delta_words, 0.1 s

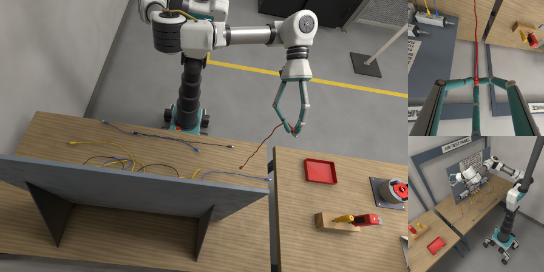R 354 575 326, 10 59 -80, 89 -41 -19, 13, tips 0 -11 200, 9 7 198, -14 8 200. Base. Camera 1964, 12 89 44, 99 -13 0

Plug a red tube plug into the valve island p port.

R up 2 close 13t500508498i493489496m500500500 B500500500
